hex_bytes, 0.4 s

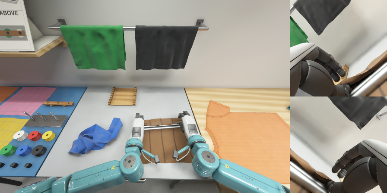R 183 492 318, 0 74 67, 1 -67 74, 18, tips 15 31 124, 21 65 126, 4 64 125. L -24 491 304, 1 74 67, 0 67 -74, 18, tips 15 -31 124, 21 -64 125, 5 -64 126. Base. Head 0 45. Camera 1290, 0 71 71, 100 0 0

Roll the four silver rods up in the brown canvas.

7FA79A79D800800800BF280C7E68068008008008008008008048647A3800800800BDF800810800800800800800800800800800800800800
